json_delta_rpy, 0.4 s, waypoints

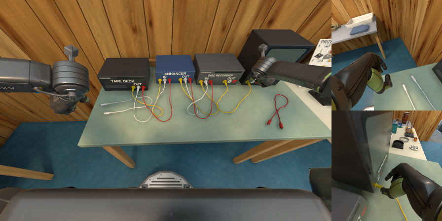R 627 -514 890, 51 -2 -86, -4 -100 0, 13, tips 15 27 125, 15 68 126, 6 44 74, -9 40 66, -21 39 59. L 385 338 979, 39 7 -92, 19 -98 0, 7, tips 17 -31 106, 18 -63 108, 6 -44 74, -10 -40 66, -22 -39 60. Base. Head 0 54. Camera 96 -1 1328, 59 0 -81, 0 -100 0

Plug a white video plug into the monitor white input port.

{"right": {"position": {"x": 0.0, "y": 0.4, "z": 0.1}, "grip": 0.73, "thumb": {"thumb_x": 0.0, "thumb_y": -38.6, "thumb_z": -1.9}, "index": {"index_x": 0.1, "index_y": 37.8, "index_z": -2.7}, "middle": {"middle_x": -0.1, "middle_y": -0.3, "middle_z": -0.5}, "ring": {"ring_x": 0.0, "ring_y": -0.2, "ring_z": -0.2}, "little": {"little_x": 0.2, "little_y": 0.1, "little_z": 0.0}}, "left": {"position": {"x": 0.1, "y": 0.0, "z": 0.0}, "thumb": {"thumb_x": -0.1, "thumb_y": -0.5, "thumb_z": 0.0}, "index": {"index_x": 0.2, "index_y": -0.3, "index_z": -0.8}, "middle": {"middle_x": -0.1, "middle_y": -0.3, "middle_z": -0.2}, "ring": {"ring_x": 0.0, "ring_y": 0.1, "ring_z": 0.0}, "little": {"little_x": 0.1, "little_y": 0.0, "little_z": 0.1}}, "base": {"forward": 0.2, "left": 0.0, "turn_left": 0.0}, "head": {"pan": -0.1, "tilt": 0.0}}
